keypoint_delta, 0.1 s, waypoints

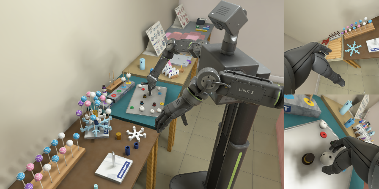R 69 1038 1596, 0 100 -1, 0 1 100, 52, tips 12 7 104, 20 71 105, 6 71 105, -9 33 56, -18 33 50. L 103 526 603, 0 100 0, 99 0 17, 81, tips 13 10 103, 18 -89 104, 3 -90 105, -11 -90 102, -24 -88 86. Base. Camera 1058, 0 56 83, 100 0 0

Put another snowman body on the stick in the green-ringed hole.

R500511501501501496499501505t500500500i500500500m500500500r500500500l500500500 L501500500499500499499500499 B500501500
